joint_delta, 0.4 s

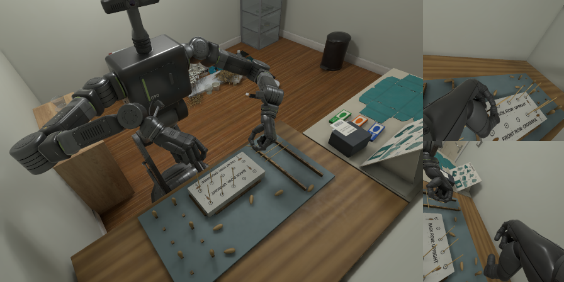R joints 99 53 -80 120 -115 59 -146, 490 -119 297, 33 5 -94, 74 61 29, 19, tips 16 23 106, 17 70 107, 6 44 74, -10 40 66, -21 39 59. L joints 37 53 -35 108 84 -51 46, 472 140 153, -16 -78 -61, -99 13 10, 0, tips 18 -39 106, 19 -52 108, 7 -45 65, -10 -42 57, -22 -41 52. Torso joints 304. Base. Camera 929 -308 878, -59 35 -72, 60 80 -10

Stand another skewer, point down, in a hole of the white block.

R500500500500500500500501t500500500i499500500m500500500r500500500l500500500 L393453551511603623438500t500498498i501503498m500501500r500500500l501500501 B500500500
